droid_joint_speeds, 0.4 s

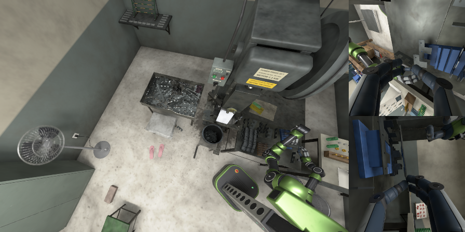R joints -9 18 77 38 -62 -56, 701 37 785, 56 83 -2, -2 3 100, 0, tips 0 -5 144, 12 7 146, -12 7 147. L joints 4 36 84 14 -105 -140, 639 160 864, -28 -57 -77, 77 35 -54, 20, tips 0 19 145, 12 -18 146, -12 -18 147. Torso joints 472. Base. Camera -281 757 2167, 15 31 -94, 76 -64 -9

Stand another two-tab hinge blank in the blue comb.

[-0.01, -0.02, 0.20, 0.40, 0.21, -0.59, 1.00, 0.000, 0.000, 0.000, 0.000, 0.000, 0.000, 0.000, 0.000, 0.000, 0.20, 0.17, -0.39, 0.57, -0.09, -0.03, 0.84, 0.000, 0.000, 0.000, 0.000, 0.000, 0.000, 0.000, 0.000, 0.000, 0.000, 0.000, 0.000, 0.000]
